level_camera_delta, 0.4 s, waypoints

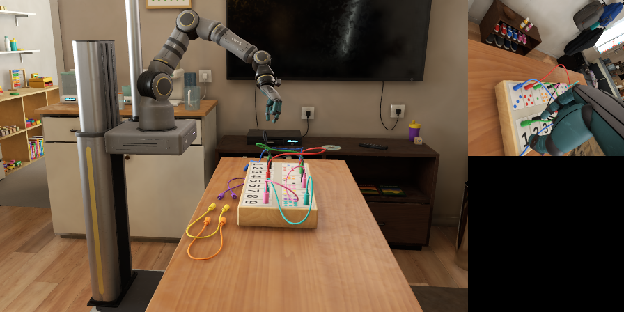R 128 269 1482, -15 99 -7, 44 0 -90, 16, tips 12 19 104, 13 60 105, 5 37 62. Base. Camera 465, 0 26 97, 100 0 0

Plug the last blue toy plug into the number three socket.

R477500523499561503499t500500500i500500500m500500500
